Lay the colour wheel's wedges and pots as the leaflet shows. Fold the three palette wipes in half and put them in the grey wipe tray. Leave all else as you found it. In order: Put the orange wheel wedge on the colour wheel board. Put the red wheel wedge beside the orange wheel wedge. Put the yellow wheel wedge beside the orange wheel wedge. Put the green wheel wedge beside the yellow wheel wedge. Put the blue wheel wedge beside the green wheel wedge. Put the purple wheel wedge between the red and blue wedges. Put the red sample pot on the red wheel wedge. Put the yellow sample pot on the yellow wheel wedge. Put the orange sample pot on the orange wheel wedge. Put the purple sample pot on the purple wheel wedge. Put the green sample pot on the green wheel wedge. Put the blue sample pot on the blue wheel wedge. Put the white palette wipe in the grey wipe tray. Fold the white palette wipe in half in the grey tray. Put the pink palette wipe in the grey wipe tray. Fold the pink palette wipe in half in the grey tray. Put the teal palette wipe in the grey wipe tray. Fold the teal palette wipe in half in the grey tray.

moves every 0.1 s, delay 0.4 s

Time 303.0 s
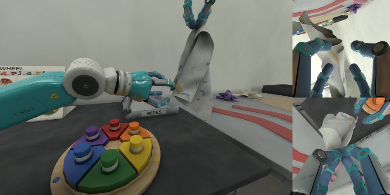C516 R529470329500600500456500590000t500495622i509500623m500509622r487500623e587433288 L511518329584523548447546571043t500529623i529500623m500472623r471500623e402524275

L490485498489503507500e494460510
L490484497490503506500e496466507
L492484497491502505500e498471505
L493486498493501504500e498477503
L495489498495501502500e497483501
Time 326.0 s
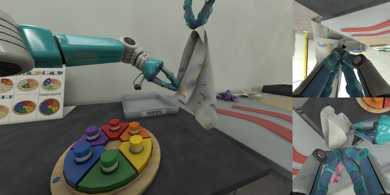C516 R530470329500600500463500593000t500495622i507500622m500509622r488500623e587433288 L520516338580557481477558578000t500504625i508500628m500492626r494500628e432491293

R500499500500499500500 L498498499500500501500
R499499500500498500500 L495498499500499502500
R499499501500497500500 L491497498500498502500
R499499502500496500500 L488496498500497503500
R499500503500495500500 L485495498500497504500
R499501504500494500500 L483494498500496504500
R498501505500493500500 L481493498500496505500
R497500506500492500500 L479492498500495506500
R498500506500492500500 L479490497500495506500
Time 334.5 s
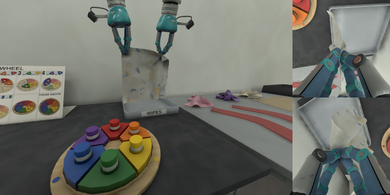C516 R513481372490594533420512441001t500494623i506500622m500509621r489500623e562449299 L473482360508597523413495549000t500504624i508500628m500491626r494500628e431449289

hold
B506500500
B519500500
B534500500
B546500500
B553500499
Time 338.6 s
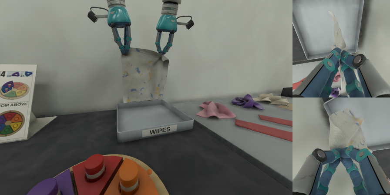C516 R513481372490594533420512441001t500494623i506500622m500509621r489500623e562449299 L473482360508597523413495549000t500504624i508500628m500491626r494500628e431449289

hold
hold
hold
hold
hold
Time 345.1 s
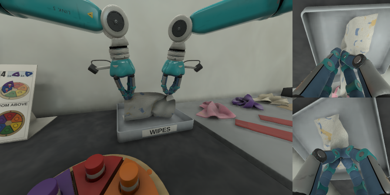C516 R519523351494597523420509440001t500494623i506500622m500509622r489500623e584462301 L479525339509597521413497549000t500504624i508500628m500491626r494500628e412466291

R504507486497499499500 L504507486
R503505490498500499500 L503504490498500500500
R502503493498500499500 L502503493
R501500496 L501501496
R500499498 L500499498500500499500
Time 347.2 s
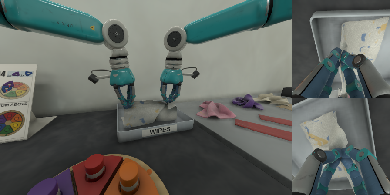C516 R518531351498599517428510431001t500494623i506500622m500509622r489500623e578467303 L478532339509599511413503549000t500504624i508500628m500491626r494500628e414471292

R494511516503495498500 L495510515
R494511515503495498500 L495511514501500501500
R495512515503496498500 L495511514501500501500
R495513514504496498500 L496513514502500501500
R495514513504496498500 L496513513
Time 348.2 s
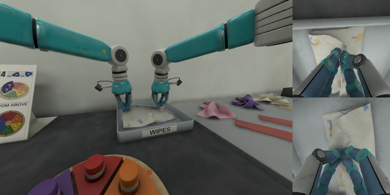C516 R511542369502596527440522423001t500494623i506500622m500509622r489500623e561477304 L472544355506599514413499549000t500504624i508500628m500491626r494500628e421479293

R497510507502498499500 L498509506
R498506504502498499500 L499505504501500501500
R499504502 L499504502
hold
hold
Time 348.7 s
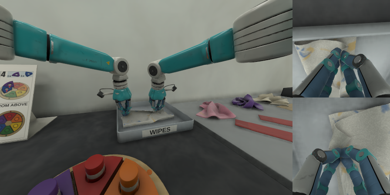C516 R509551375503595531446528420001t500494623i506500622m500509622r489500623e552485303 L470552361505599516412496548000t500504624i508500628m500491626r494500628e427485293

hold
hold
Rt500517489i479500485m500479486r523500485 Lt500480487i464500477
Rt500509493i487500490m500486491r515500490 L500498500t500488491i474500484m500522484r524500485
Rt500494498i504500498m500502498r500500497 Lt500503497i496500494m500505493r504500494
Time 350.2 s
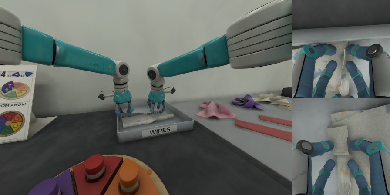C516 R509554377503594533448530420034t500476623i524500623m500524623r477500623e549488302 L469555363504598517412495548026t500520623i519500622m500481623r481500622e430487293

hold
hold
hold
R500498499 L500498499
R500495500 L500495499501500500500
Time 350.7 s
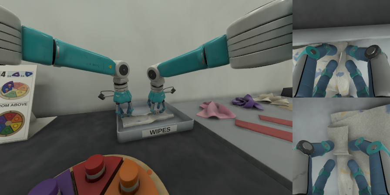C516 R509554377503594533448530420034t500476623i524500623m500524623r477500623e549488302 L469555363504598517412495548023t500518623i518500623m500482623r482500623e430487293

R500492500501500500500 L500492500502500500500
R501488500 L500488501503500501500
R502484501502500501500 L499484501504500501500
R504479500502501502500 L498480499504500501500
R506476497501502503500 L496478496504500501500
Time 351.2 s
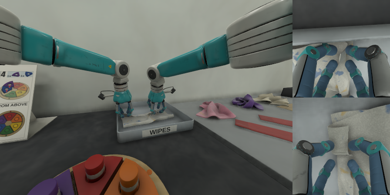C516 R509553377503594533448530420034t500477623i524500623m500524623r477500623e549487302 L469554363504598517412495548023t500518623i518500623m500482623r482500623e429486293

R508475494500503504500e523480504 L494477492503500501500
R510476492499504505500e524480503 L492477489
R510476491499505505500 L491477487501500500500
R510476491499505506500 L491477487501500500500
R511476491499505506500 L491478487
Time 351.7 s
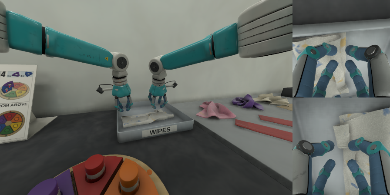C516 R510544377501594535446530421034t500477623i524500623m500524623r477500623e556481304 L469546363502597524413490547023t500518623i518500623m500482623r482500623e424480294

R511478491499504505500 L492479488501500501500
R509481492499503504500 L493481489
R506484493499503504500 L494485491
R504488495499503503500 L496489494
R504492497 L498492496
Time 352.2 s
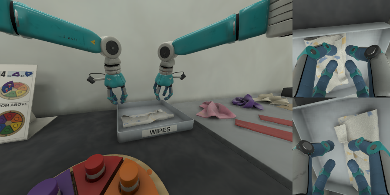C516 R515532373494594534437523426034t500477623i524500623m500524623r477500623e570472304 L464534357502596526413489547023t500518623i518500623m500482623r482500623e413472292

R502495498 L499495497
hold
hold
hold
R500502500501499500500t500501500i498500500m500499500r502500500 L502501500502500501500t500502500i502500500m500498500r498500500
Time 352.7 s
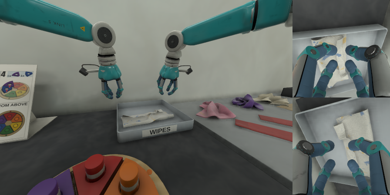C516 R519525370491594533432518429034t500477623i524500623m500524623r477500623e577468303 L461527353501596527413487547023t500518623i518500623m500482623r482500623e408467290

R499505500502499500500t500506498i490500497m500491497r510500497 L504504500504500503500
R499510501503498500500t500501499i498500499m500498499r502500499 L507508500505500505500
R498513502505496500500t500507497i489500496m500490496r510500496 L510511501507500507500
R498518502507495500500t500499502i503500502m500502502r497500502e502507501 L512516502509500510500
R498522502508495500500t500502500i495500499m500496499r505500499 L513519502511500512500
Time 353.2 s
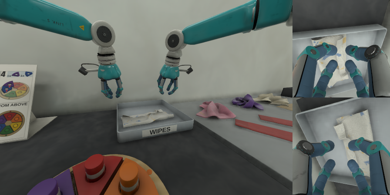C516 R519525370491594533432519429034t500477623i523500623m500524623r477500623e577468303 L461527353500596528413487547023t500518623i518500623m500482623r482500623e408467290

R498524504508494499500t500506497i490500495m500490496r510500495 L513521503512499512500
R497525504508494499500t500498501i504500501m500503501r496500501 L512522503511499511500
R496525504509494499500m500506503 L511523504509500509500
R497522503508494500500 L509522504507500506500
R497519502507495500500 L507520503505500504500
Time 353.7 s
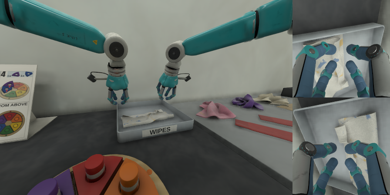C516 R518534372488590542437526426024t500481622i517500622m500518622r483500622e578472303 L466535355486590541416467544026t500520623i520500623m500480623r480500623e416469292

R498516501506496499500r498500501 L505516503503500503500
R498511501504497499500 L503512502502500503500
R499506501503498500500 L502507501502500502500
R500502500 L501503500
R500500499
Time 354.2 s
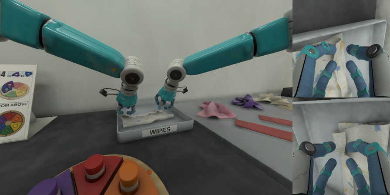C516 R516547375484583553446537425028t500479623i520500623m500521623r480500623e579480304 L472547357473580554422449537026t500520623i520500623m500480623r480500623e428476294

hold
hold
hold
L500499499t500496500i496500500m500504500r504500500
R499499500 L499500499t500497499i495500498m500504498r505500498
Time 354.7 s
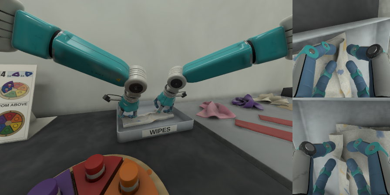C516 R515551375483581556448541425029t500479623i521500623m500521623r478500623e578482303 L473551358471578556424446536026t500520623i520500623m500480623r480500623e432480294

R499501502 L499501499t500492497i487500495m500512495r513500495
R499502502 L499502500t500498500i496500499m500503499r504500499
R499502503 L499504501t500493497i491500496m500509496r510500496
R499503504 L499505501t500501501i502500501m500498502r498500501
R499503505500501499500 L499504502t500502501i505500502m500496502r495500502
R499502505 L498503504m500494503
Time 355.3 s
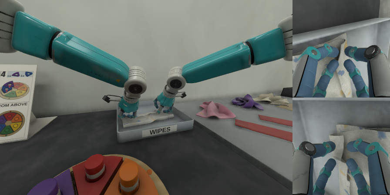C516 R515552376483581556448541425029t500479623i521500623m500521623r478500623e578483304 L472552358471578556424446536014t500515621i512500621m500487621r487500621e431480294

R498501505 L498502505m500496502
R498501506 L498501506t500501501i502500501r498500501
R498500506 L498501506
R498498506 L498501506
R498498505 L499501504
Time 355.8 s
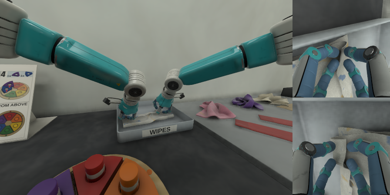C516 R514554379484581556448542425029t500479623i521500623m500521623r478500623e575485304 L471555360471578556424446536017t500515622i515500622m500485622r485500622e432482294

R498498504 L500500503
R499498503 L499500502
R500498502 L499499501
hold
L500499500
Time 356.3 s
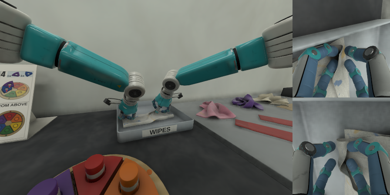C516 R513555382484581556448542425029t500479623i521500623m500521623r478500623e571487304 L471557363471578556424446536019t500516623i516500623m500484623r484500623e433484293

hold
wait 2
R497498498
R494498498 L499499501t500495500i497500500m500503501r504500500
R493498498 Li496500500m500504501r505500500
R494498500t500505500i497500500m500495500r504500500 L499500501t500495500i496500500m500504500
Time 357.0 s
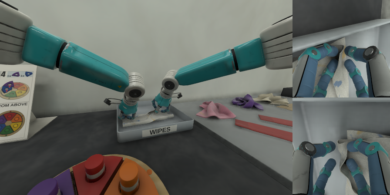C516 R513555383484581556448542425029t500479623i521500623m500521623r478500623e570487304 L470557364471578556424446536018t500516623i516500623m500485623r484500623e434485293

R496499502i496500500r505500500 L499500501t500494500i495500500m500505500r505500500
R498499503t500505500i496500500m500494500r505500500 Lt500495500i495500500m500505500r505500500
R499500502t500505500i496500500m500494500r505500500 L500499500t500495500i495500500m500505500r505500500
R499500501t500505500i496500500m500494500r505500500 L500500500t500494500i495500500m500506500r506500500
R500501501t500505500i495500500m500494500r505500500 Lt500493499i494500499m500507500r507500499
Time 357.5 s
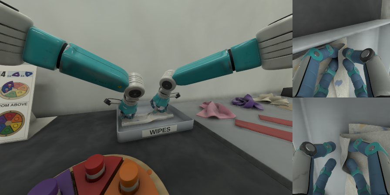C516 R510554383484581556448542425025t500481623i520500623m500520623r480500623e568488304 L470557365471578556424446536009t500511623i513500623m500489623r488500623e434485293

R500500501t500505500m500494500r506500500 Lt500496498i493500499m500506500r509500500
R500500501t500505500i495500500m500494500r506500500 Li490500501m500503498r511500500
Rt500505499i495500500m500494499r506500499 Lt500495497i490500500m500504497r512500498
R500500500t500506499i495500500m500493499r506500499 Lt500487494i486500490m500516491r517500489
Ri495500500m500491501r507500499 Lt500481490i478500481m500525485r526500480
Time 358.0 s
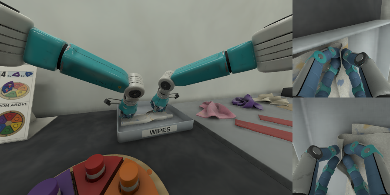C516 R510555385484581556448542425010t500488623i514500623m500512624r487500624e566489304 L470557365471578556424446536003t500508626i510500625m500491626r490500626e434486293

Rt500506499i494500499 Lt500478486i472500474m500531479r531500473
Rt500502499i493500499m500497497r510500501 Li472500477m500529480r530500476
Ri491500500r511500499 Li473500479
R500499499t500507497i491500497m500491495r514500496
Rt500512494i485500491m500479492r519500487
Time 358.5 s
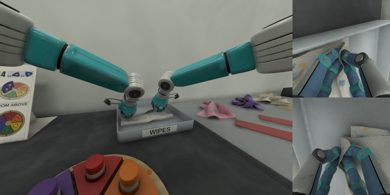C516 R510556385484581556448542425003t500492625i511500624m500508627r490500625e565490304 L470557365471578556424446536000t500506624i508500626m500494625r492500627e434486293

Rt500517490i479500484m500472487r524500481
Rt500517490i478500484m500471485r525500481
Rt500512494i485500490m500479490r517500488
hold
Ri484500490m500479489r518500489
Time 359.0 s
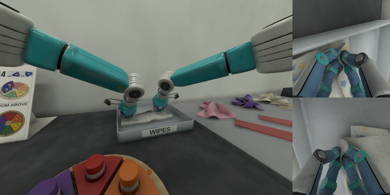C516 R510556385484581556448542425001t500493625i509500626m500507628r493500628e565489304 L470558365471578556424446536000t500505624i508500625m500493625r492500626e434486293

Rm500478489r519500489
Rt500513493i483500490
R500498499i482500489m500477488r520500488 L500498499
R501495497t500514492r521500487 L501495498499500499500
R503491496499500500500i481500488m500476487 L501492497
R505486494e509486502 L502486495498500498500
R506482491498500500500i480500487m500475486r522500486 L503482492498499497500e493485501
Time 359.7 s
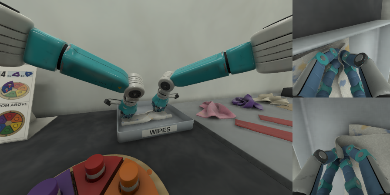C516 R510556385484581556448542425000t500493625i509500625m500506627r493500626e565489304 L470558365471578556424446536000t500505624i508500625m500493625r492500626e434486293

R508477488497500499500t500515491m500474486 L503477490497499497500e492482501
R509474485496500499500i479500487r523500485 L504473489496499496500e490479500
R510472484496500499500t500516491m500473485 L504471488496500496500e488482500
R510470484496500499500i478500486r524500484 L504470487496500496500e490481500
R510469484496500499500t500516490m500472484 L505470487495499495500
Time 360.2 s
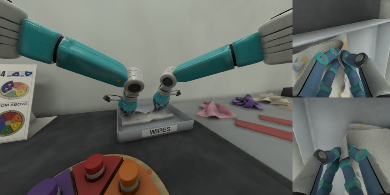C516 R512551382484582555448540425000t500493625i509500625m500506627r493500626e569484304 L471553363473580554422449537000t500505624i508500625m500493625r492500626e432482294

R510469484496499499500t500517490i478500485r525500483 L505470487496499495500
R508470484496499499500i477500485m500471483 L504470486496500496500
R507470484496500499500 L503470486497500497500
R506470484496501499500t500517489i476500484m500470482r526500482 L504470486497500498500
R507471484496500499500t500518489 L505471486497500498500
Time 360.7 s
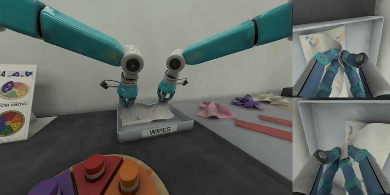C516 R517537374486586549449536422000t500493624i509500625m500505627r493500626e579472303 L473538357479586547418458539000t500505624i508500625m500493625r492500626e426471294

R507471484496500499500i475500483m500469481r527500481 L504470486496499497500
R506470484497500499500 L504470486496499497500
R506471484497500499500t500519488i475500482m500468480r528500480 L504471486497500497500
R507471484496500499500i474500482e507482493 L504471486497500497500
R507472482496500499500m500467479r529500479 L504472484497500498500
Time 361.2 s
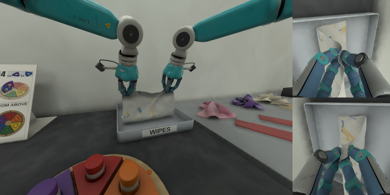C516 R521521366487589543450531419000t500493624i509500625m500505627r493500626e586463301 L476523350484589542416466541000t500505624i508500625m500493625r492500626e422462292

R506473480497500499500t500520487i474500481 L504473482497500499500
R507475479497500499500i473500480m500467478r529500478 L506475480498500499500
R506477479m500466478r530500478 L506478480498500499500
R505481482498500499500 L504482482498500499500
R504485485m500466477 L504485485
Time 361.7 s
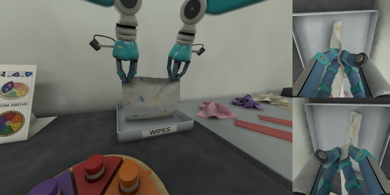C516 R525505356489592537451527417000t500493624i509500625m500505627r493500626e592452296 L478507342489593536414473543000t500505624i508500625m500493625r492500626e420453289

R503489489499500500500 L503489489499500500500
R502492492499500500500 L502492492
R501496495 L501495495499500500500
hold
Ri473500480
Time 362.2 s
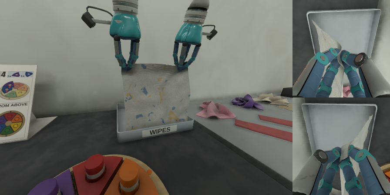C516 R528496348490594534451525416000t500493624i509500625m500505627r493500626e596448293 L481498334491594533413476544000t500505624i508500625m500493625r492500626e419448288

hold
hold
R500498499 L500499499
hold
hold
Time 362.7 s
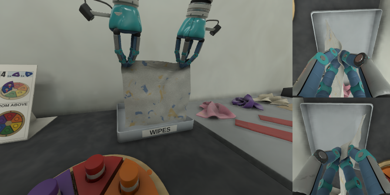C516 R529495345490594533451524416000t500494624i509500625m500505628r493500626e597447292 L481496332491594532413476544000t500505624i508500625m500493625r492500626e419447287

hold
hold
hold
hold
hold
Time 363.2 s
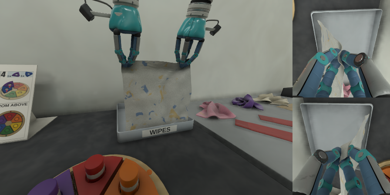C516 R529495345490594533451524416000t500494624i509500625m500505628r493500626e597447292 L481496332491594532413476544000t500505624i508500625m500493625r492500626e419447287

hold
hold
hold
hold
hold
